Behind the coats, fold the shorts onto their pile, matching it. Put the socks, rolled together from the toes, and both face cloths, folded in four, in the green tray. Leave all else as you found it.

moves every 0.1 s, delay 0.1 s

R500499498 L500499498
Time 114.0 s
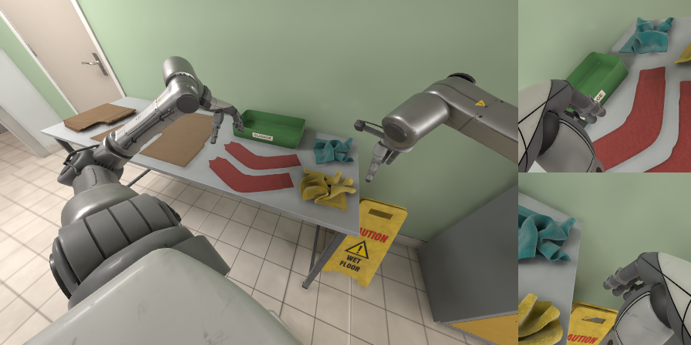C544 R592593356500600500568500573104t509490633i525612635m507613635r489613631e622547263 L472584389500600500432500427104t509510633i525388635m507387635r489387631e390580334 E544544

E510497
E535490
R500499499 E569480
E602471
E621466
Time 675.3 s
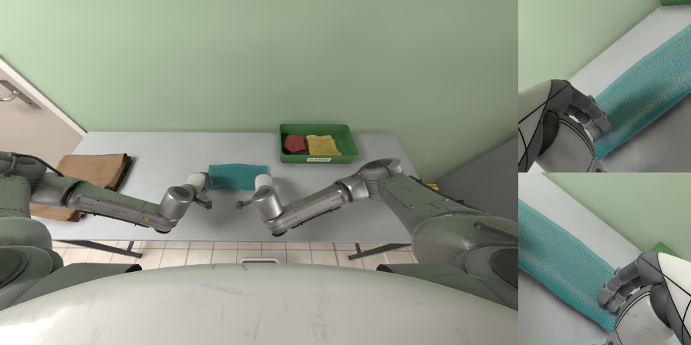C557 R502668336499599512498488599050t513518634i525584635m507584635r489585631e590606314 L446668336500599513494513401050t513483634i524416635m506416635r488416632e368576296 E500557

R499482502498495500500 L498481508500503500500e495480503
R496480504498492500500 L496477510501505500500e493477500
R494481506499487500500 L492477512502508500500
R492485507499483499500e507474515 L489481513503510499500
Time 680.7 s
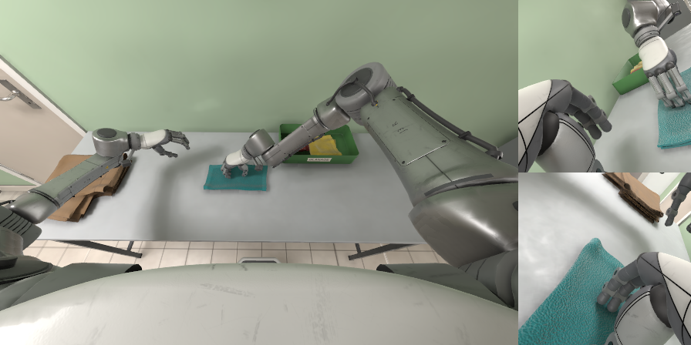C557 R475670356499600500400499500050t513518634i525584635m507583635r489585631e561560339 L416645371539590521421544458050t513483634i524416635m506416635r488416632e363595270 E500557

hold
Ri500500501
R501501499m499501500
R501502499
Ri499501500
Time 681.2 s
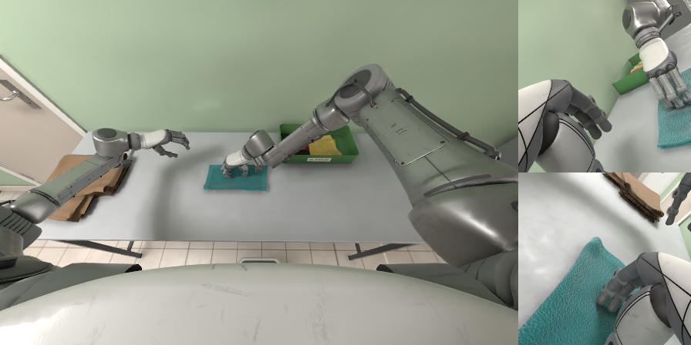C557 R475670356499600500400499500050t513518634i525583636m506583635r489585631e561560339 L416645371539590521421544458050t513483634i524416635m506416635r488416632e363595270 E500557

hold
R501502499m500501501
Ri500501500
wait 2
Rt501503500i500497500m500497500r500496500
Rt501505500i500495500m500495500r500495500
Rr500495500
Rt501504500i500495500m500495500r500495500
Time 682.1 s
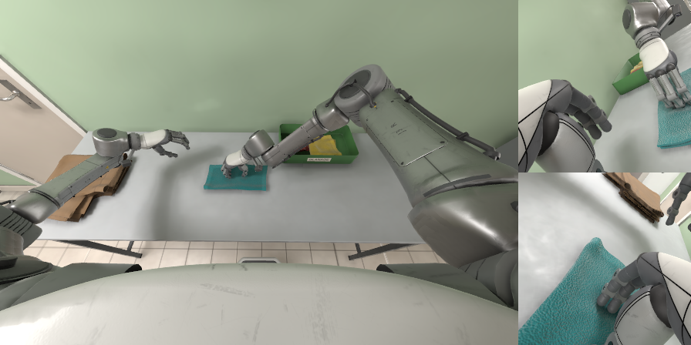C557 R474670356499600500400499500044t513520634i524580635m506580635r489581631e561560339 L416645371539590521421544458050t513483634i524416635m506416635r488416632e363595270 E500557

R502503499t501504500i500495500m500495500r500495500
Rt501504500i500495500r500495500
R502502498t501504500i500495500m500496500r500495500
Rt501505500i500495500m500496500r500495500
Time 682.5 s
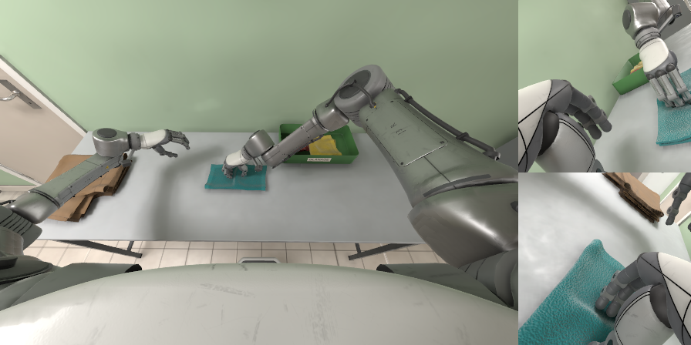C557 R474670356499600500400499500037t514522634i524575636m506575635r489574631e561560339 L416645371539590521421544458050t513483634i524416635m506416635r488416632e363595270 E500557

Rt501505500i500494500m500496500r500495500
Rt501505500i500494500m500496501r500495500
Rt501505500i500494500m500496501r500495500
Rt501505500i500494500m500496500r500495500
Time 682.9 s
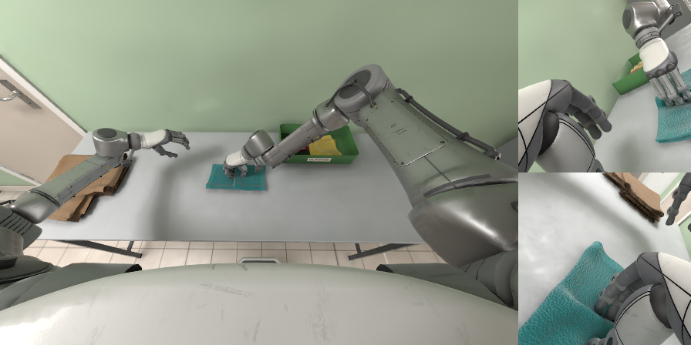C557 R474670356499600500400499500027t515526634i525569636m506570635r489568631e561560339 L416645371539590521421544458050t513483634i524416635m506416635r488416632e363595270 E500557

Rt501506500i500494500m500495500r500495500
Rt501506500i500493500m500495500r500494500
Rt501506500i500493499m500495500r500494500
Rt501507500i500493499m500495500r500494500
